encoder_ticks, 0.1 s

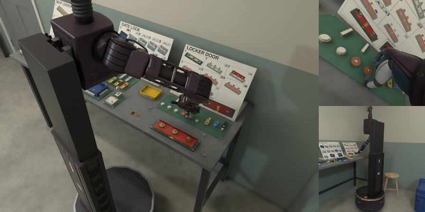R joints 58 37 -121 81 -3 -32 107, 466 -165 827, 0 0 -100, 98 21 0, 21, tips 13 16 91, 14 63 92, 5 36 62, -8 33 55, -18 32 50. Torso joints 853. Base. Camera -311 -772 1803, 49 54 -68, 74 -67 0
2711,2470,670,2973,2018,1679,3264,21,13,16,91,14,63,92,5,36,62,-8,33,55,-18,32,50,853,0,0,2048

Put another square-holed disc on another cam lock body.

2690,2461,681,2942,2003,1693,3271,21,14,16,91,14,63,92,5,36,62,-8,33,55,-17,32,49,853,0,0,2048
